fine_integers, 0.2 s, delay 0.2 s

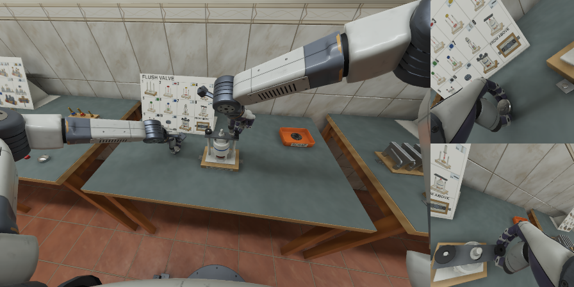R 564 -51 180, 0 1 -100, 82 -58 0, 21, tips 15 28 124, 24 64 126, 6 64 125, -10 43 56, -22 42 51. L 614 228 15, 0 0 -100, -100 8 0, 34, tips 15 -22 125, 24 -70 125, 6 -71 126, -10 -42 56, -22 -42 51. Base. Head 3 45. Camera 131 4 542, 71 4 -70, 6 -100 0
56381,-5138,18018,-27816,-14375,-167,2058,1484,2806,12390,2365,6353,12607,604,6375,12534,-994,4313,5590,-2201,4211,5075,61403,22832,1537,21329,-23041,-76,3385,1524,-2159,12472,2386,-6977,12521,611,-7111,12563,-964,-4183,5647,-2181,-4187,5141,0,0,0,556,7812

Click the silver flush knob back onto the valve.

56256,-5142,17996,-31462,-819,-30,562,1725,3475,12200,2265,5936,12405,606,5826,12319,-1004,4330,5575,-2167,4213,5067,61406,22863,1503,21325,-23035,-62,1886,1560,-3026,12345,2287,-6557,12422,567,-6652,12426,-970,-4196,5619,-2121,-4104,5211,-1,1,-1,536,7808
